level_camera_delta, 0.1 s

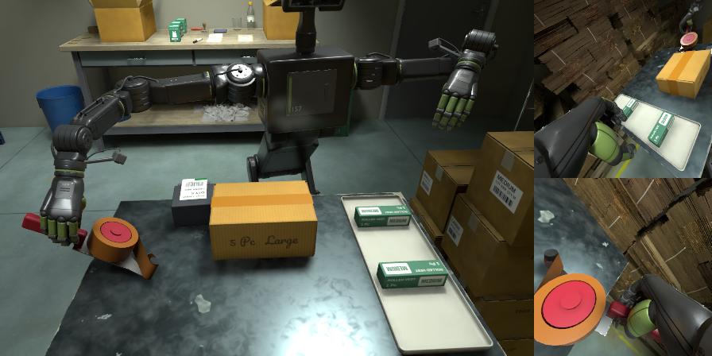R -446 558 649, -19 98 1, 15 4 -99, 16, tips 13 27 125, 20 58 125, 4 58 125, -12 58 121, -27 57 109. L 451 381 900, -21 98 -5, 44 14 88, 44, tips 15 -17 124, 21 -76 125, 4 -76 125, -13 -77 121, -28 -79 109. Base. Camera 680, 0 53 85, 100 0 0

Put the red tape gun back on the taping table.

R502516532498524490485t501531488i499482492m500495498r500495498l500500500 L500500500500500500501t500500500i500500500m500500500l500500500 B500500500
